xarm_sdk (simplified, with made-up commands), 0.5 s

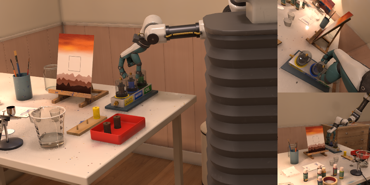R 422 -457 838, -1 1 -100, 91 -41 -1, 39, tips 14 20 124, 24 74 126, 6 74 125, -10 41 58, -21 41 52. Base. Camera 205 1306 1338, 10 -95 -31, -99 -9 -6
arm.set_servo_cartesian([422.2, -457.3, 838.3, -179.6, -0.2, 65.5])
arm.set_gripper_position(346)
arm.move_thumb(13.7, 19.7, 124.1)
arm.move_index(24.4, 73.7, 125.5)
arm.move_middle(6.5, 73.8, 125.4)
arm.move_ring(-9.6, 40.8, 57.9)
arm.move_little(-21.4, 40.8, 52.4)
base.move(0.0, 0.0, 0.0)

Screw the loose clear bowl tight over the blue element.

arm.set_servo_cartesian([422.5, -456.1, 839.2, -180.1, 0.2, 31.9])
arm.set_gripper_position(215)
arm.move_thumb(19.6, 49.7, 115.5)
arm.move_index(22.3, 56.6, 121.5)
arm.move_middle(6.1, 58.4, 120.0)
arm.move_ring(-10.6, 42.0, 56.6)
arm.move_little(-21.2, 41.2, 51.8)
